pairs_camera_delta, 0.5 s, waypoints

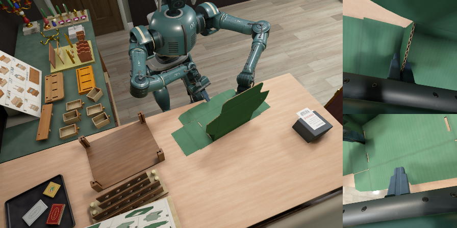R 203 -84 1160, 53 75 40, -81 58 0, 0. L 395 -19 1145, 18 73 67, -86 44 -25, 2. Base. Camera 968, -5 -57 -82

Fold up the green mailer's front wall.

R: position x=-25 y=-26 z=+60 rotation rx=-5.7 ry=-0.9 rz=+2.6 | L: position x=+1 y=+9 z=+17 rotation rx=-4.0 ry=-8.4 rz=+7.3 grip=-2 | base forward=+0 left=+0 turn_left=+0.0
